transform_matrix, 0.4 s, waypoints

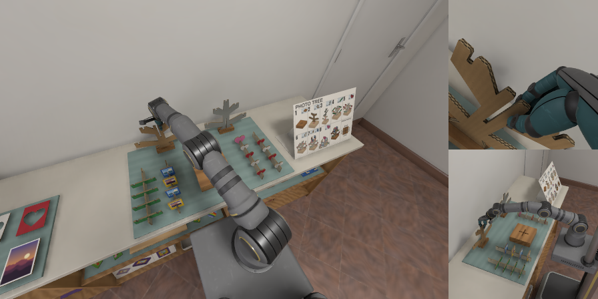R 700 184 170, 0 9 -100, 100 1 0, 2, tips 13 32 105, 18 47 105, 3 46 106. Base. Head -23 51. Camera 10 129 745, 58 -25 -78, -39 -92 0
matrix: -0.006 1.000 -0.001 0.700 0.996 0.006 0.089 0.184 0.089 -0.001 -0.996 0.170; gripper: 0.002; thumb: 0.013 0.032 0.105; index: 0.018 0.047 0.105; middle: 0.003 0.046 0.106
base: 0.000 0.000 0.000
head: -0.405 0.888

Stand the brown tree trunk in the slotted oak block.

matrix: -0.005 1.000 0.000 0.689 0.996 0.005 0.090 0.170 0.090 0.000 -0.996 0.217; gripper: 0.000; thumb: 0.014 0.039 0.103; index: 0.018 0.043 0.104; middle: 0.003 0.043 0.105
head: -0.403 0.887
